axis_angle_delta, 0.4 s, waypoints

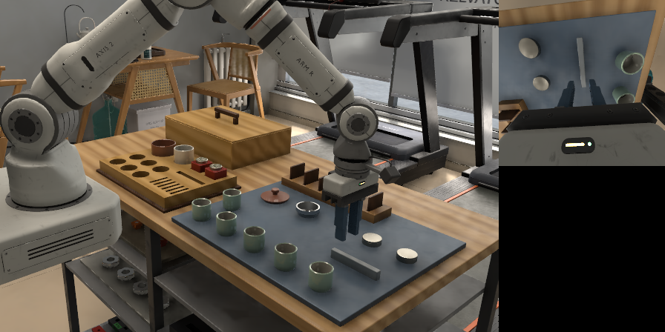R 445 -459 81, 0 -1 -100, -100 3 0, 28. Base. Camera -321 -987 554, 64 68 -35, 73 -68 2

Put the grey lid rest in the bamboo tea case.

position: -0.4 -2.8 -2.5; rotation: 0.98 -0.20 -0.07 0.7
